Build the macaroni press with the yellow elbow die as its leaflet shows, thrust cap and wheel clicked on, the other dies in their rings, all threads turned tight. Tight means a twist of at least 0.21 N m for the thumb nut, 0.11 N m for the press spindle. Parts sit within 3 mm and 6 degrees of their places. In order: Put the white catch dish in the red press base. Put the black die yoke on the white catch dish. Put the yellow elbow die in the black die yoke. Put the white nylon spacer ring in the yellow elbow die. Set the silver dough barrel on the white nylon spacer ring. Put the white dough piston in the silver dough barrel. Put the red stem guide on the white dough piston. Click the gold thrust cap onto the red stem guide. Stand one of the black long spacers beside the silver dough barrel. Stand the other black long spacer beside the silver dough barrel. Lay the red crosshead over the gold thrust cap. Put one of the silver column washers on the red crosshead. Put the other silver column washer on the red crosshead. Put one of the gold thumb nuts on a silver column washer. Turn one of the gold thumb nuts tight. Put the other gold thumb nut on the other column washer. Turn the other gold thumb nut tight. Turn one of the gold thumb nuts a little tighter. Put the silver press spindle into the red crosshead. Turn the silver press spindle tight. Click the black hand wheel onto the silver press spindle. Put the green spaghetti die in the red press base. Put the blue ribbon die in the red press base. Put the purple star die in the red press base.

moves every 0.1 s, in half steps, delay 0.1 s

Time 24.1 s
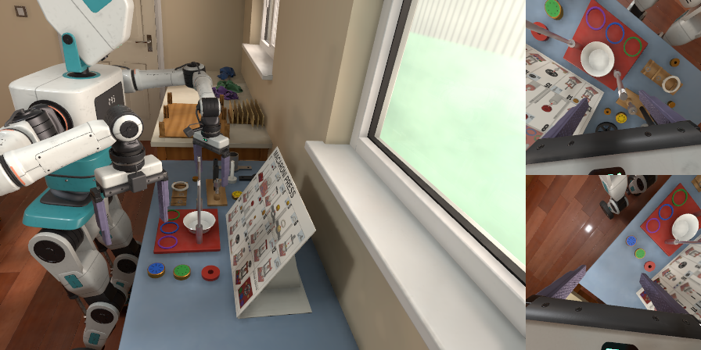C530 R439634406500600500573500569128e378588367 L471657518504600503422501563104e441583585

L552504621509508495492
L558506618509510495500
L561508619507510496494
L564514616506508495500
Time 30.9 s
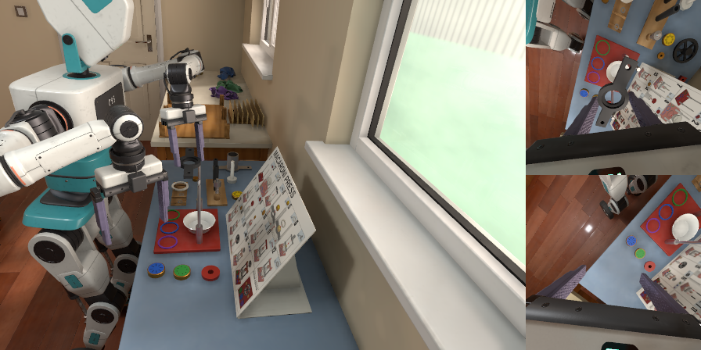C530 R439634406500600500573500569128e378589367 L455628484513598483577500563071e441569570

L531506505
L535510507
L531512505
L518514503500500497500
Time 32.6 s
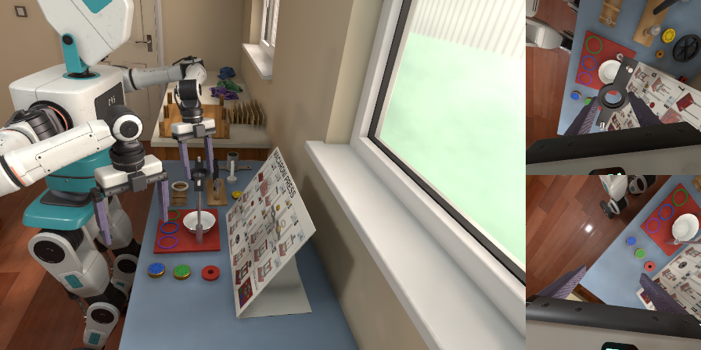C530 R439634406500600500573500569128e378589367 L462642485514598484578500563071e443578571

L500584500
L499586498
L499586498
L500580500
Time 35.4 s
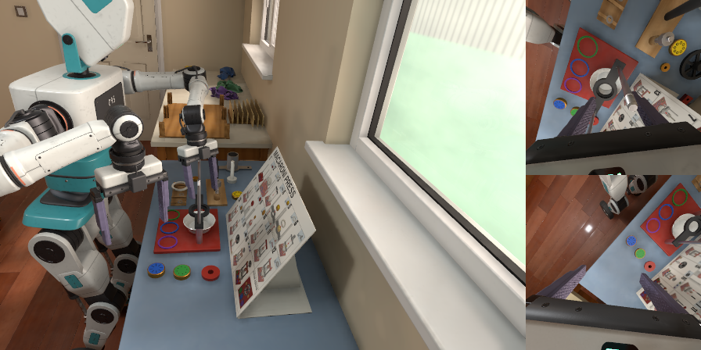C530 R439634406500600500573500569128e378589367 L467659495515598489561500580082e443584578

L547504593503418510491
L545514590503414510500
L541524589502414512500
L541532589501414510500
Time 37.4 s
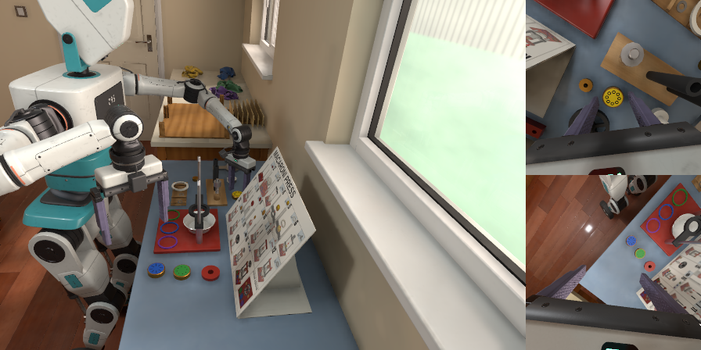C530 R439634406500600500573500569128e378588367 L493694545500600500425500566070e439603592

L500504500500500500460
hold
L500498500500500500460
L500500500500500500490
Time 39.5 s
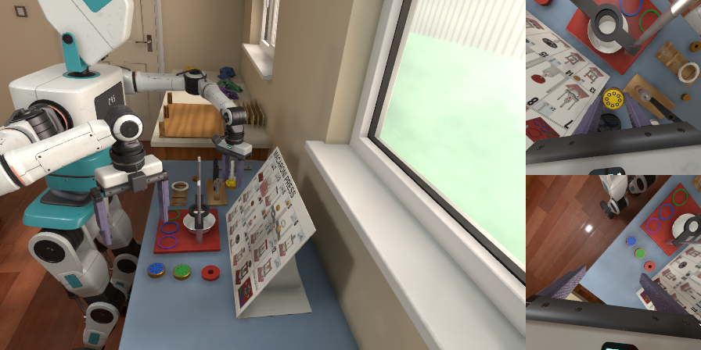C530 R439634406500600500573500569128e378588367 L485664514500600500415500552050e444587575

L441476408498480501500
L433490415498482501500e502486446
L429502422500486500500
L436516436500490500500
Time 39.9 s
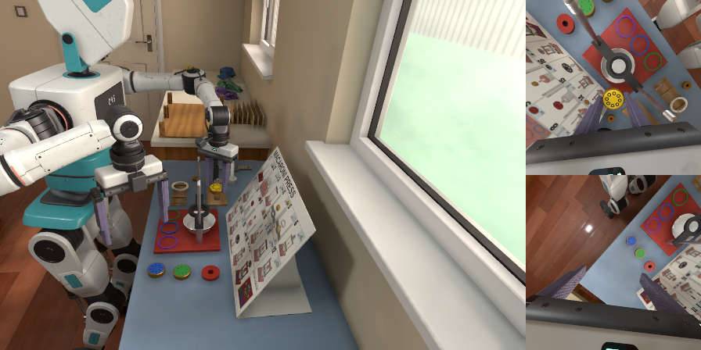C530 R439634406500600500573500569128e378589367 L471660495500600501408499540050e444584563

L451526455497492500500
L472536476
L489536491
L499522498
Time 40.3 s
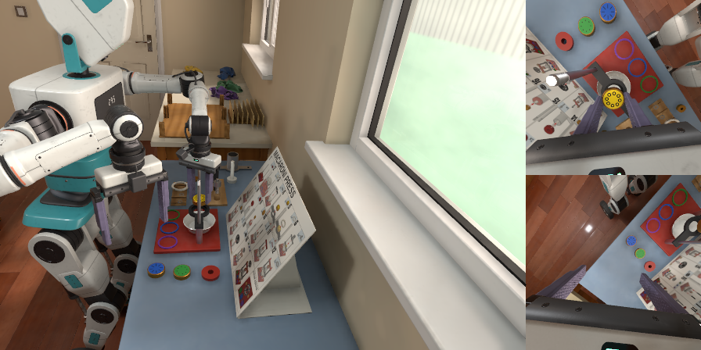C530 R439634406500600500573500569128e378588367 L462666486500600500406500535050e444588558

hold
hold
hold
L500504500
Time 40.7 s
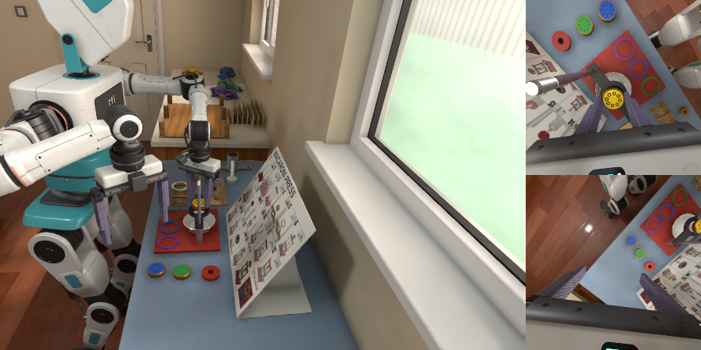C530 R439634406500600500573500569128e378588367 L462668486500600500406500535050e444588558

L497512500
L497516500
L500512500
L501510502
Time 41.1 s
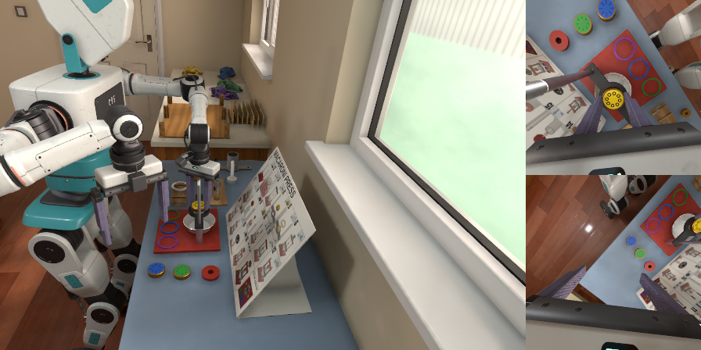C530 R439634406500600500573500569128e378588367 L462671486500600500406500535050e444590558

L500510500
L500506500
hold
L500500500502500499500
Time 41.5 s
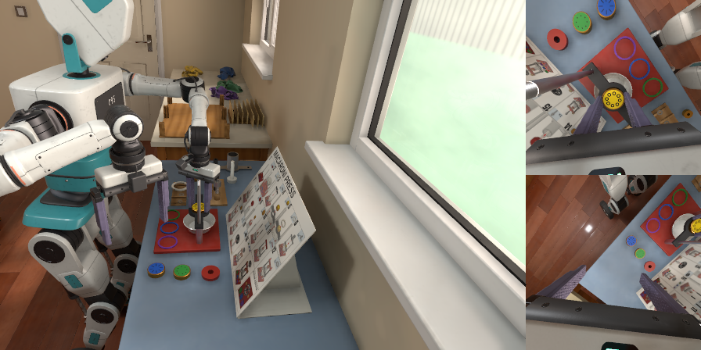C530 R439634406500600500573500569128e378588367 L462673486500600500406500535050e444591558

hold
hold
L500502500500500500514
hold
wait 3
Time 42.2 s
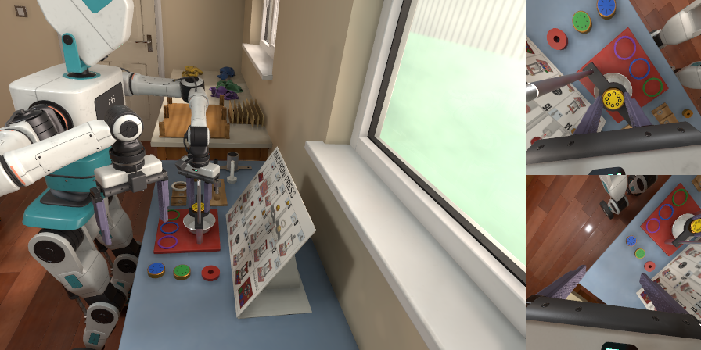C530 R439634406500600500573500569128e378588367 L462673486500600500406500535056e444591558

hold
hold
hold
L500482500
L500462503
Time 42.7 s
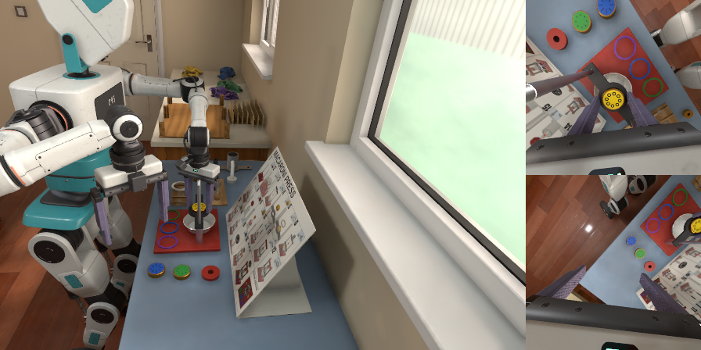C530 R439634406500600500573500569128e378588367 L462671486500600500406500535064e444590558

L499448514
L497444531501498502503
L493458560501496502500
L487476590500496500511
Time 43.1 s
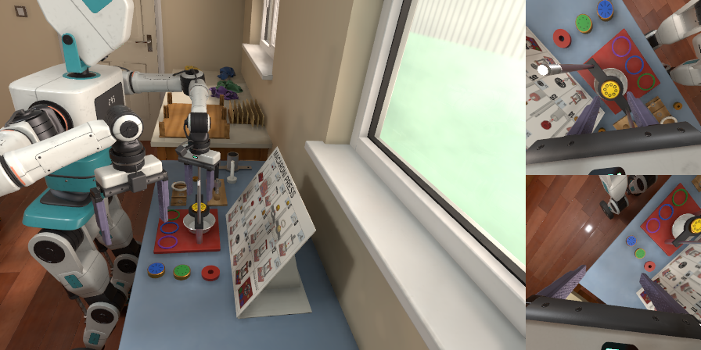C530 R439634406500600500573500569128e378588367 L461661493500600501406500534064e444584566

L478488610498494501500
L470498617500492503512
L466516605501492502500e472496600
L464534593503492500506
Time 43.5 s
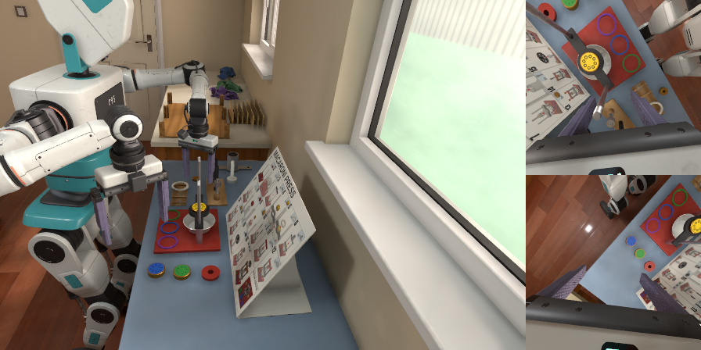C530 R439633406500600500573500569128e378588367 L455661517500600499404501529082e439582590

L458552590501492502500
L451568591501492502500
L443572590501492502500
L439570586501492502500
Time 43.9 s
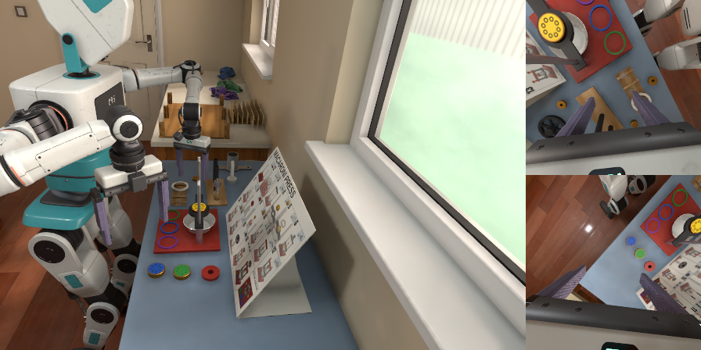C530 R439634406500600500573500569128e378588367 L444674537500600500403500523088e430588609

L437566577501494502500
L439560567500496500500
L453544550
L469528531501498502500
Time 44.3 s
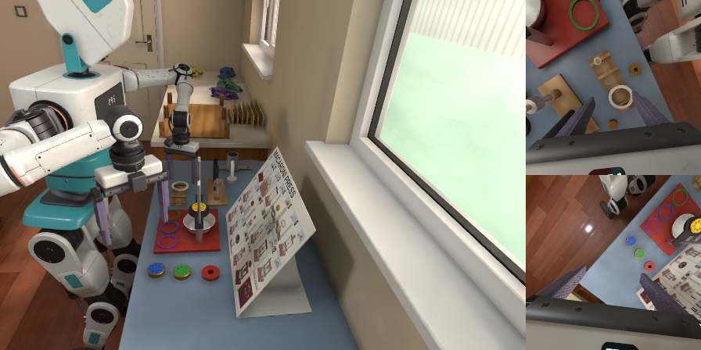C530 R439634406500600500573500569128e378588367 L432687551501600499402501520088e419595622

L484514516
hold
hold
hold
L500512500e506498495
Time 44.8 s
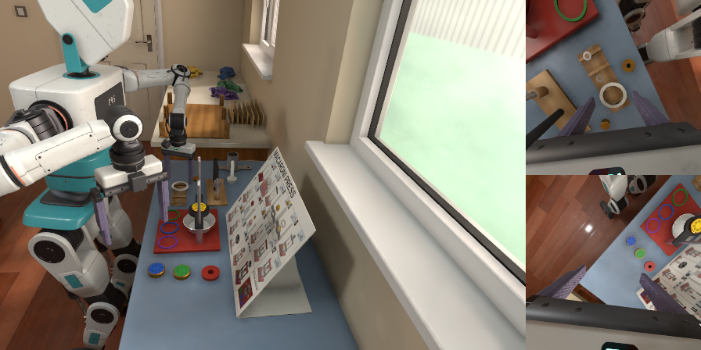C530 R439634406500600500573500569128e378588367 L430688553500600500402500519088e417596623

L500526500
L503528500
L500524500500500500460
L500514500499500498460
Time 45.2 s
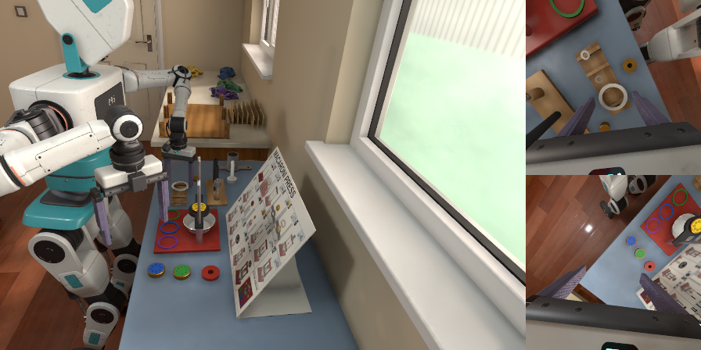C530 R439634406500600500573500569128e378588367 L430693554500600500402500519088e418597622

L500504500499500498460
hold
L500500500
L500500500500500500460
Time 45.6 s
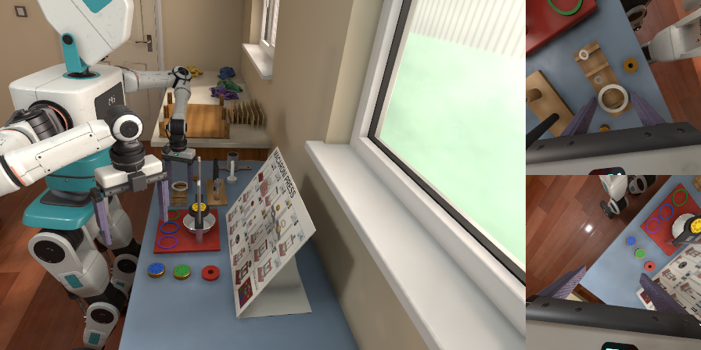C530 R439634406500600500573500569128e378588367 L430695553500600500402500519068e418598622

L500500500500500500490
L500500500501500502490
L500500500501500502490
L500500500500500500500
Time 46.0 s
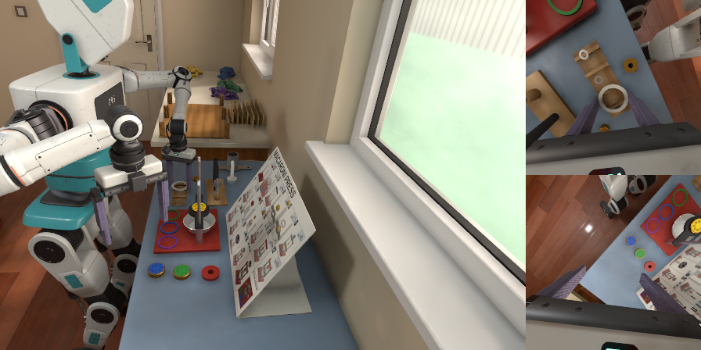C530 R439634406500600500573500569128e378588367 L430694553500600500402500519068e419598622

hold
hold
hold
L499482496
L497462484
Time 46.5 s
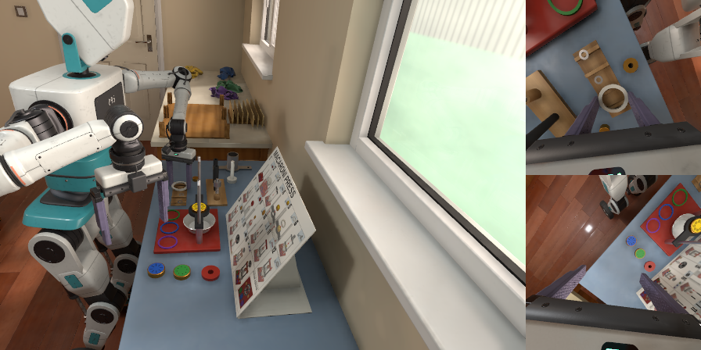C530 R439634406500600500573500569128e378588367 L430694553500600500402500519068e418597622

L494448455500498500500
L489442428
L491442408500498500500e569476424
L494442400500498500500e567472409
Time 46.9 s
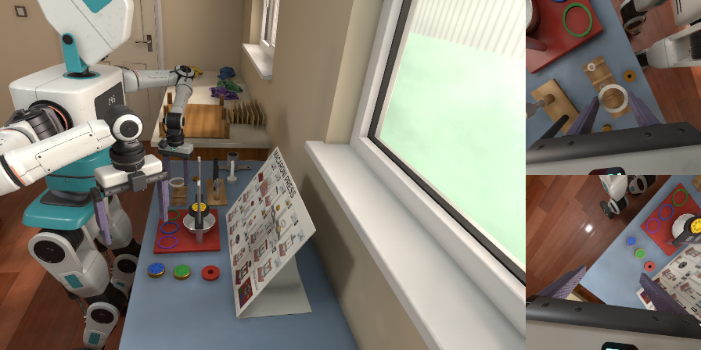C530 R439634406500600500573500569128e378588367 L428682542500600500402500518068e428593611

L504442400500496500500e559474403
L516440401e548472408
L525438403498496501500
L536440407498494501500
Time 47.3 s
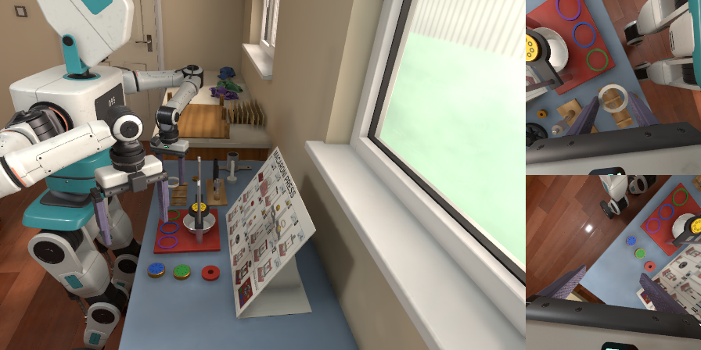C530 R439633406500600500573500569128e379588367 L430669520500600501401500516068e440586590

L546450412
L557464415499496498500
L572484418
L583502425499496498500
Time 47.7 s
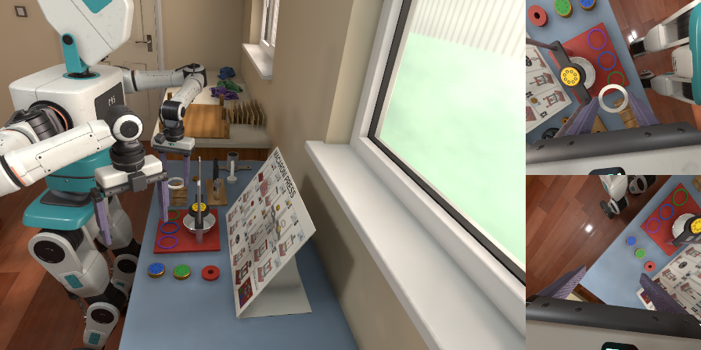C530 R439634406500600500573500569128e379589367 L441659500499600501401499512068e444584572

L583520438
L577530451497498497500
L559534468
L540530482
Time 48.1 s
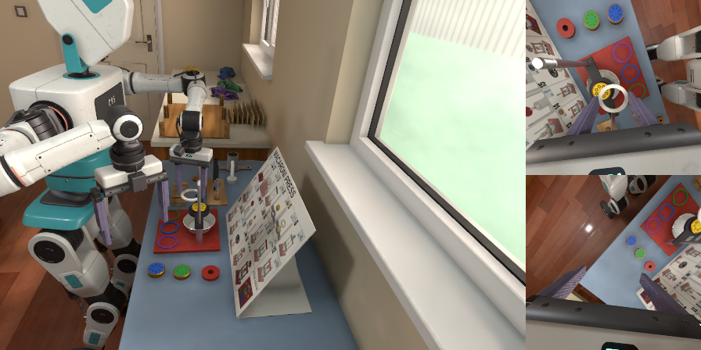C530 R439634406500600500573500569128e379589367 L458663487499600500401499510068e444589560

L520520493
hold
hold
hold
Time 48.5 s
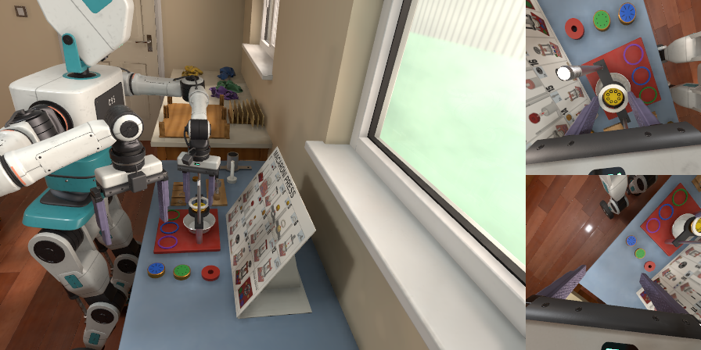C530 R439634406500600500573500569128e378589367 L462667486500600500401500510068e444590559

L500508500
L500516500
L500516500
L500514500
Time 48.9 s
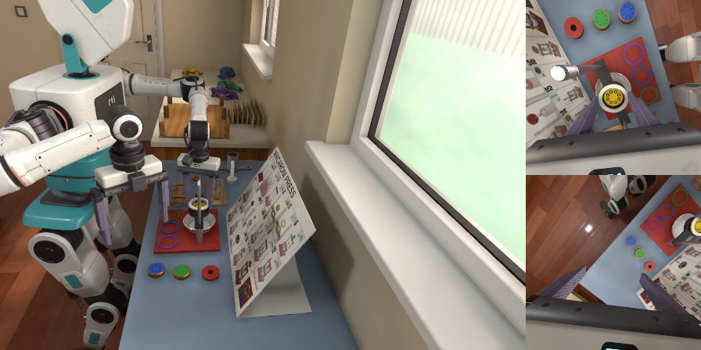C530 R439634406500600500573500569128e378589367 L462669486500600500401500510068e444591558

L500514500
L500512500
L501512502
L500512500
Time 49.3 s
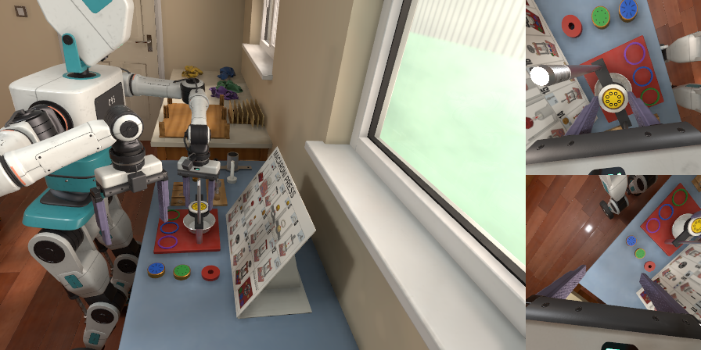C530 R439634406500600500573500569128e378589367 L462672486500600500401500510068e444593558

hold
L500502500
hold
hold
L500502500500500500514
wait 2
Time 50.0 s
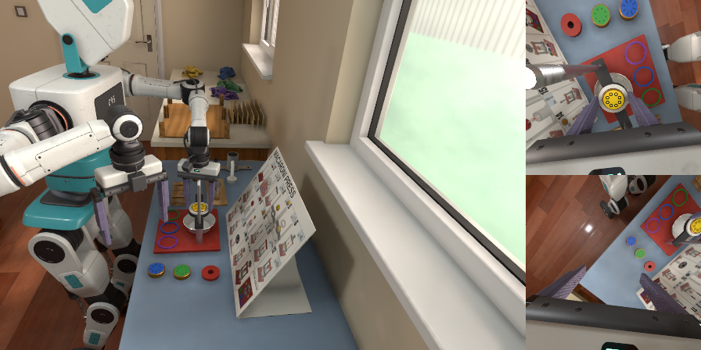C530 R439634406500600500573500569128e378589367 L462673486500600500401500510068e444593558

hold
hold
hold
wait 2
L500480500
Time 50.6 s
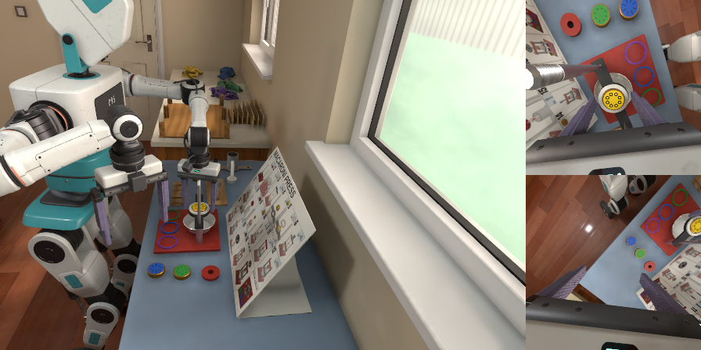C530 R439634406500600500573500569128e378589367 L462673486500600500401500510082e444593558

L500460506500498500500
L499446524500494500500
L497442547500486500500
L496456582501472502500
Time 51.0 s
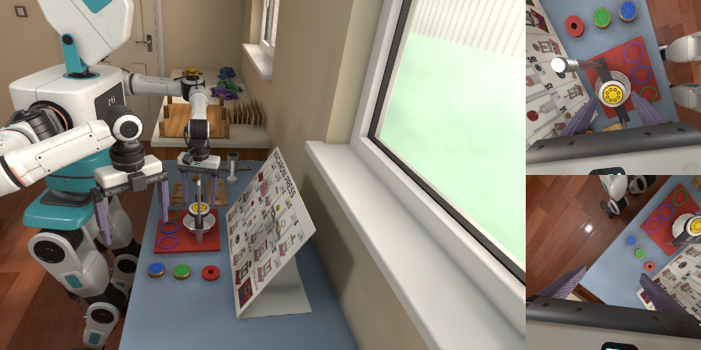C530 R439634406500600500573500569128e378589367 L462664489501600500400501507082e444587564

L496478613501460502497
L499492629501452502500e479484617
L502500632501444502500e467484616
L507502633501438502500e458492614
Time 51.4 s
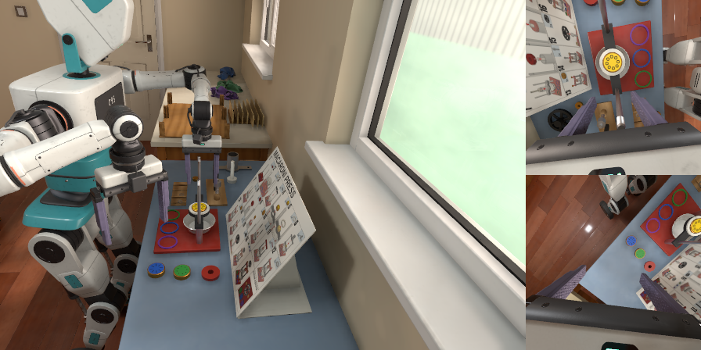C530 R439633406500600500573500569128e378589367 L461659514501600500403501475079e440583590

L510504633501436502495
L513504633501434502500
L517504632501432502500
L522502631501432502500
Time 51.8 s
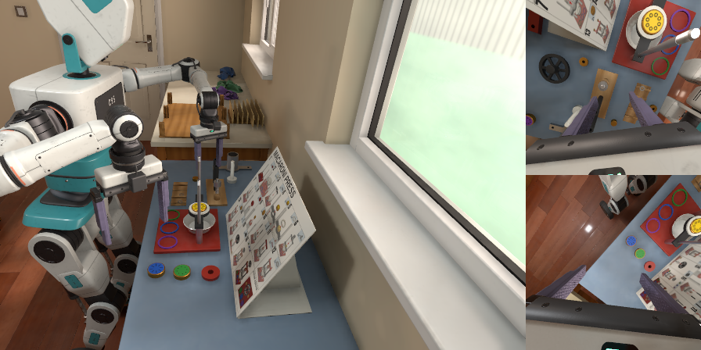C530 R439634406500600500573500569128e378589367 L463660543500600499427500432074e427584612

L526504630503432500500
L530504629503434500500
L533506626501436502497e450500543
L536518624500442500500
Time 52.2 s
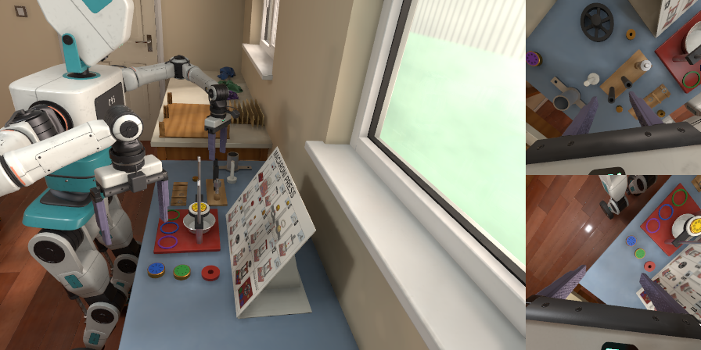C530 R439634406500600500573500569128e378589367 L469661572500600500470500405074e414586625

L540530618502448499500
L539542611503454500500
L537546600503464500500
L529536572502476499500
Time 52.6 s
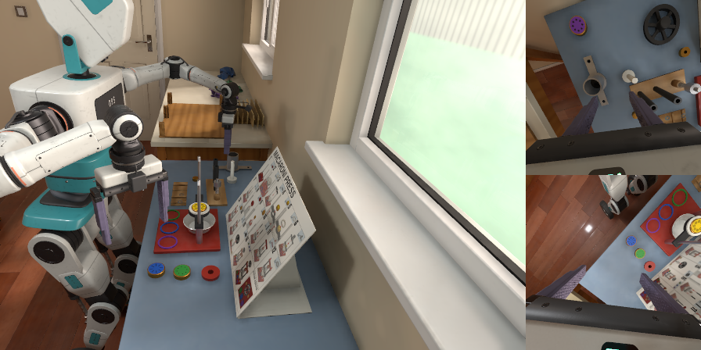C530 R439633406500600500573500569128e379589367 L478668597499600500509500400074e410590628

L520522546502486499500
L511510519
L504502505
L502500499502500499500
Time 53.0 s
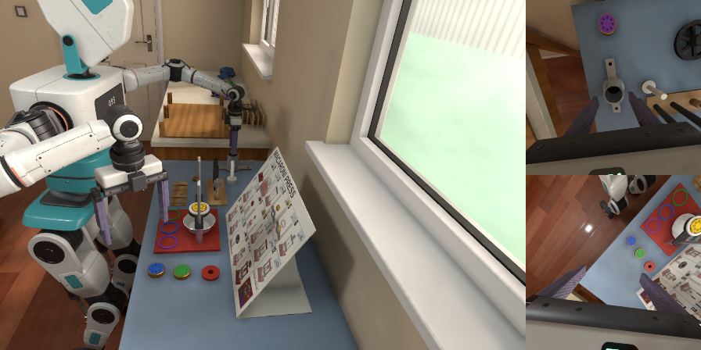C530 R439634406500600500573500569128e379589367 L481672606499600500518500402071e411591628

hold
hold
L500500500
hold
hold
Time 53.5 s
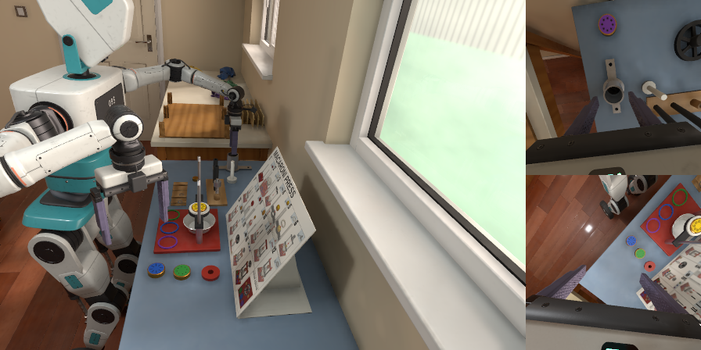C530 R439634406500600500573500569128e379589367 L481672606500600500518500402071e411591628

L502514499
L502532499500502500500
L502546499
L500552500
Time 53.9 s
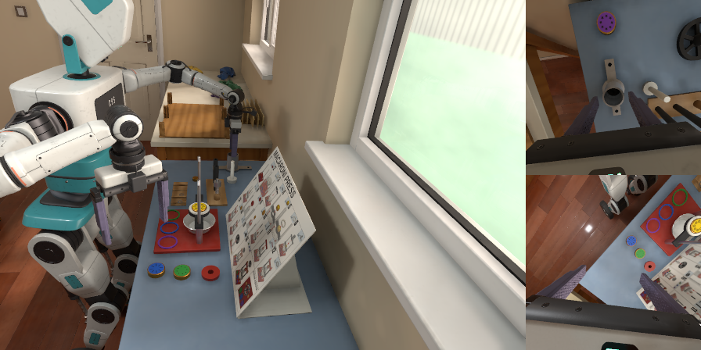C530 R439634406500600500573500569128e379589367 L482678606500600500517500402071e412593627

L500544500
L500530500499500498460
L500514500499500498460
L498504501500500500460
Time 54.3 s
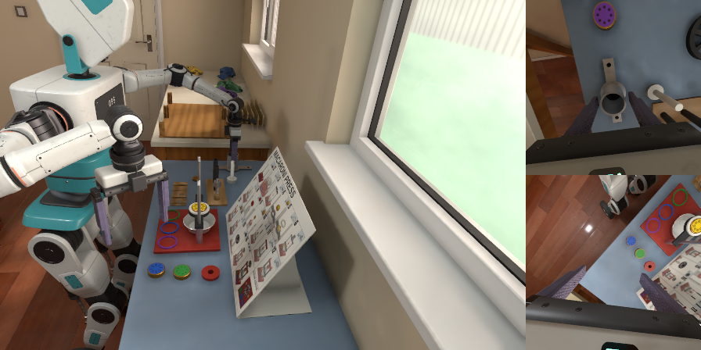C530 R439634406500600500573500569128e379589367 L481685606500600500517500402071e412596627

L500500500
L500500500500500500460
L500500500500500500490
L500500500500500500490
L500500500500500500490
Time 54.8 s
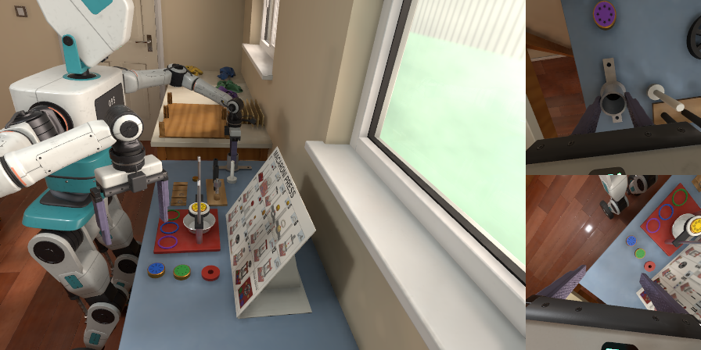C530 R439634406500600500573500569128e379589367 L481685606500600500517500402054e412596627

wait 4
L500482497e498484501
L499460493500502500500
L499430474502506499500
L494410455500512500500
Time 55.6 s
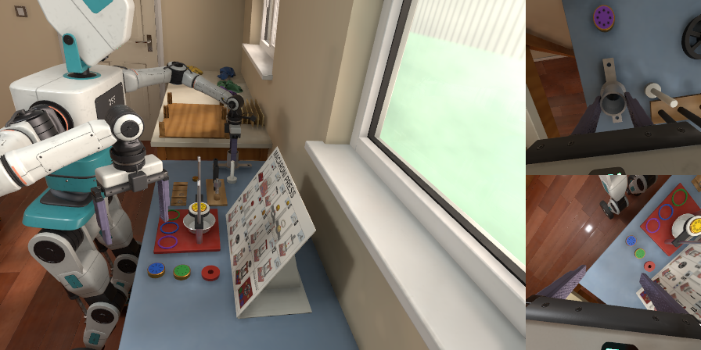C530 R439634406500600500573500569128e379589367 L481678603500600500515500401054e412592627

L495400441500516500500
L493404436500518500500
L492410426500522500500
L490416417498528501500
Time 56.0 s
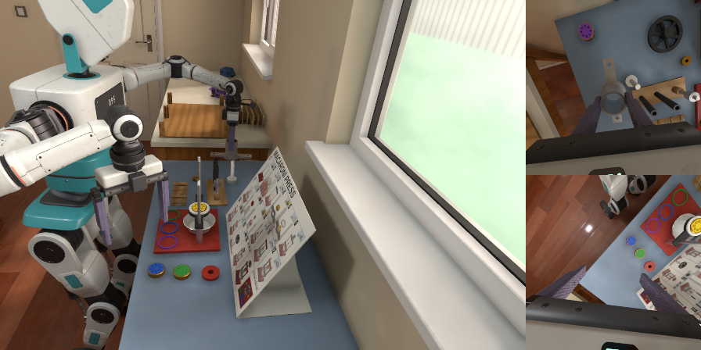C530 R439634406500600500573500569128e379589367 L480658589500600501501501400054e414585625

L488428408498534501500
L487440401499538498500e531470469
L487444398499542498500e535466460
L489444397500544500500
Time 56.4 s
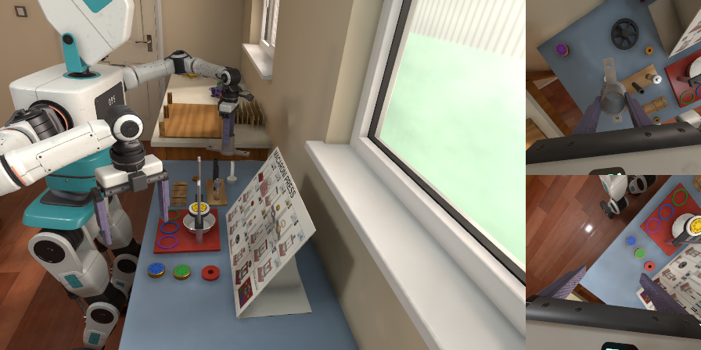C530 R439634406500600500573500569128e378588367 L477644568500600500472500404054e421579618

L486446397500544500500
L487446398499544498500
L487446398498546501500
L487444398498546501500
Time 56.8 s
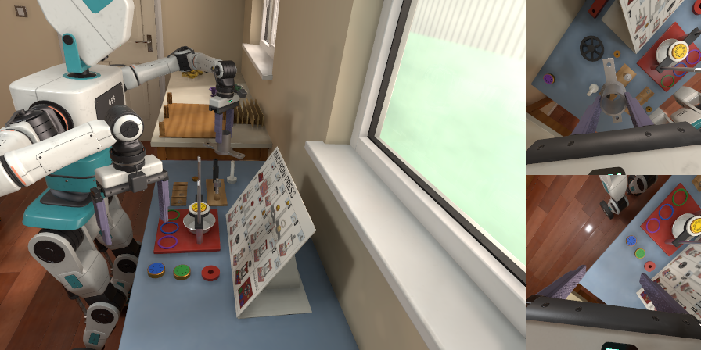C530 R439633406500600500573500569128e379589367 L474632546500600500441500419054e430573605

L487444398499546498500
L487446398499544498500
L486446397500544500500e523466415
L488446395499542498500e517468412
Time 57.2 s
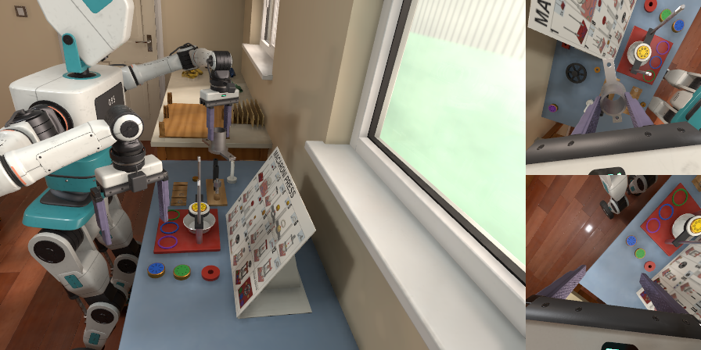C530 R439633406500600500573500569128e379588367 L471621523499600500417500444054e436567588

L486458394499540498500e515478409
L487474391499540498500e511486404
L486492394500536500500e507494403
L487502398500532500500e502502409
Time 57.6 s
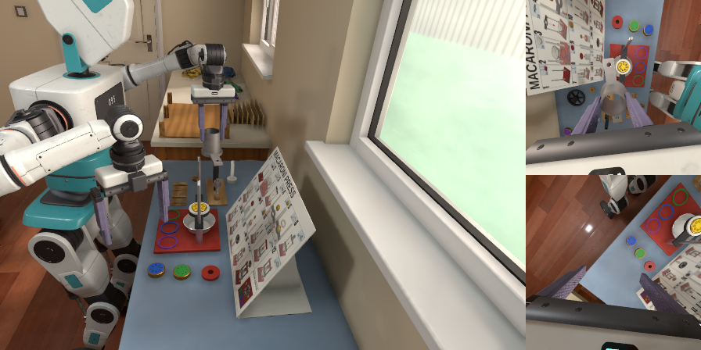C530 R439634406500600500573500569128e379588367 L469615499500600500404500471054e439563566

L491506421499522498500e499504430
L494504450499512498500e497502456
L498500479499506498500
hold
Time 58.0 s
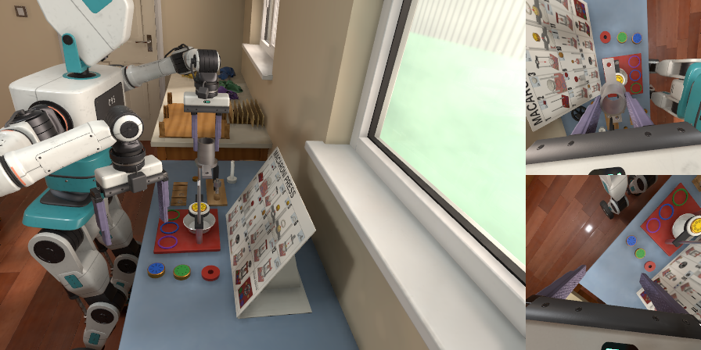C530 R439634406500600500573500569128e378588367 L467617487500600500401500483054e439564555

hold
hold
L483502499
L471506496501500502500
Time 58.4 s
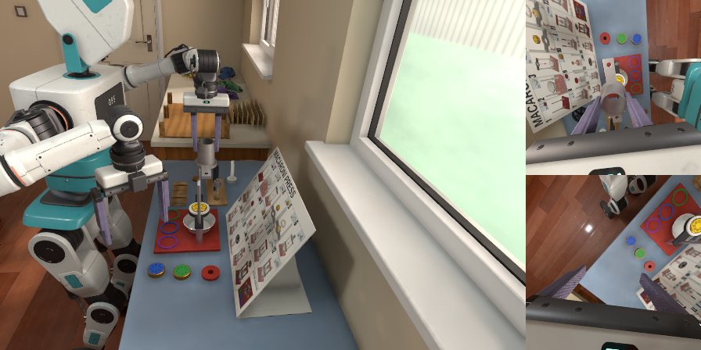C530 R439634406500600500573500569128e378588367 L466617487500600500401500483054e439564556

L473508496
L482508497
L493510498
L498510501
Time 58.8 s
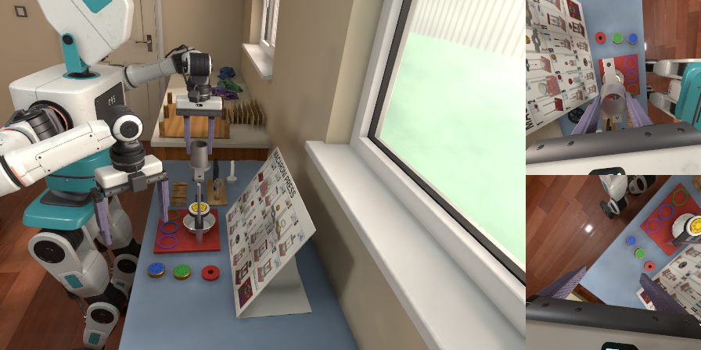C530 R439634406500600500573500569128e378588367 L462620486500600500401500483054e439565556

hold
L500498500
hold
hold
L500506500
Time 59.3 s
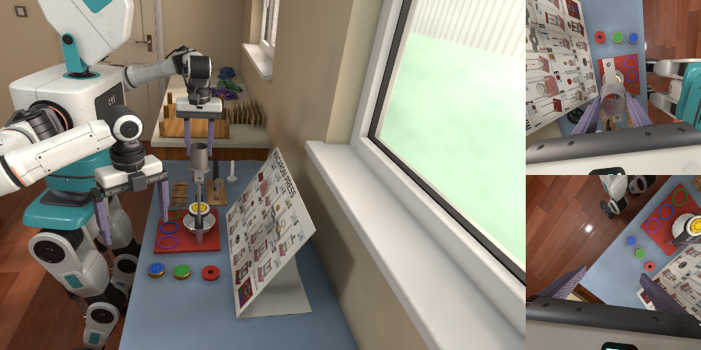C530 R439634406500600500573500569128e378588367 L462621486500600500401500483054e439565556

L498514501
L498516501
L500514500
hold
